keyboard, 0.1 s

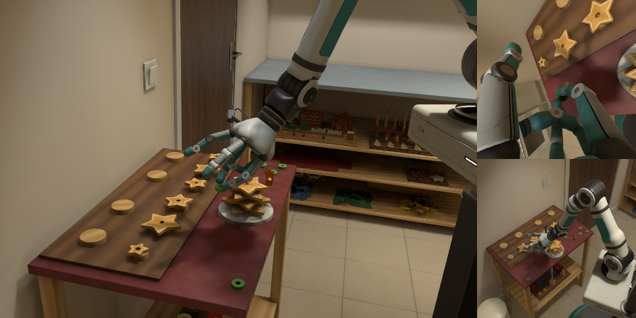R -18 411 876, -60 75 -27, 80 54 -28, 70, tips 0 -93 146, 14 -4 147, -12 -17 93, -8 13 148, -86 -28 147. Base. Camera 566, 1 38 92, 100 -4 0

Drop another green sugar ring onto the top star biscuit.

> d8 r15 w17 x15
